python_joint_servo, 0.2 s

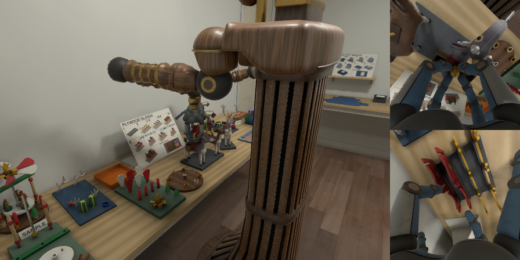R joints 64 84 -107 99 76 -68 -77, 693 -414 115, 13 1 -99, -43 90 -5, 86, tips 0 -53 179, 146 0 157, 0 52 179, -146 0 157. L joints 14 95 -110 126 82 -71 101, 419 -67 177, 0 1 -100, -98 21 0, 28, tips 0 23 179, 24 0 179, 0 -24 179, -24 0 179. Torso joints 379. Base. Camera -368 931 711, 58 -74 -35, -79 -61 -2
right.servo_j([1.115, 1.465, -1.870, 1.728, 1.330, -1.181, -1.340])
right.gripper.move(0.086)
right.move_thumb(0.000, -0.053, 0.179)
right.move_index(0.146, 0.000, 0.157)
right.move_middle(0.000, 0.052, 0.179)
right.move_ring(-0.146, 0.000, 0.157)
left.servo_j([0.237, 1.657, -1.919, 2.193, 1.431, -1.243, 1.755])
left.gripper.move(0.028)
left.move_thumb(0.000, 0.023, 0.179)
left.move_index(0.024, 0.000, 0.179)
left.move_middle(0.000, -0.024, 0.179)
left.move_ring(-0.024, 0.000, 0.179)
torso.move(0.379)
base.move(0.000, 0.000, 0.000)

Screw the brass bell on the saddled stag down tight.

right.servo_j([1.114, 1.462, -1.873, 1.725, 1.326, -1.178, -1.340])
right.gripper.move(0.087)
right.move_middle(0.000, 0.053, 0.179)
left.servo_j([0.246, 1.628, -1.909, 2.190, 1.416, -1.268, 2.150])
left.gripper.move(0.029)
left.move_thumb(0.000, 0.024, 0.179)
left.move_ring(-0.024, 0.000, 0.178)
torso.move(0.382)
